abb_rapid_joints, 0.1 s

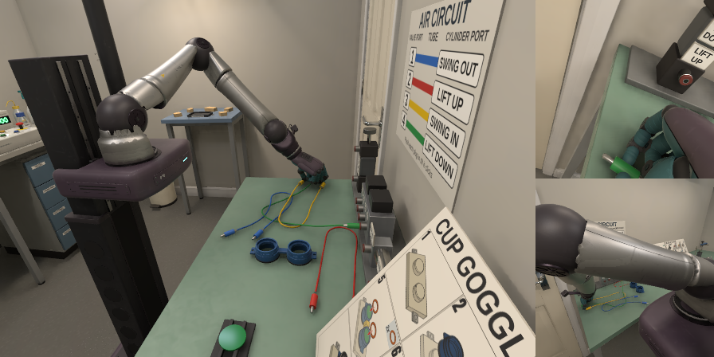R joints -75 69 -47 102 -60 -12 139, 515 298 -3, 4 19 -98, 98 -19 0, 2, tips 18 34 106, 18 57 108, 7 45 63, -10 43 56, -22 41 51. Torso joints 758. Base. Camera 585 -603 454, -23 87 -43, 97 22 -7
MoveAbsJ [-74.8,68.6,-47.3,102.2,-59.9,-12.4,138.7], vmax, fine, tool0;
g_MoveTo 1.6;
Set_thumb [18.4,34.5,105.6];
Set_index [18.5,57.2,107.6];
Set_middle [6.5,44.9,62.9];
Set_ring [-10.1,42.9,55.8];
Set_little [-21.8,41.5,51.1];
Set_torso [757.7];
Set_base [0.0,0.0,0.0];

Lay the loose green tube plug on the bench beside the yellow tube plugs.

MoveAbsJ [-74.9,68.7,-47.3,102.2,-59.8,-12.5,138.7], vmax, fine, tool0;
g_MoveTo 2.9;
Set_thumb [18.3,32.5,105.6];
Set_index [18.4,58.8,107.6];
Set_middle [6.5,44.4,63.2];
Set_ring [-10.3,42.6,55.8];
Set_little [-21.2,40.7,51.8];
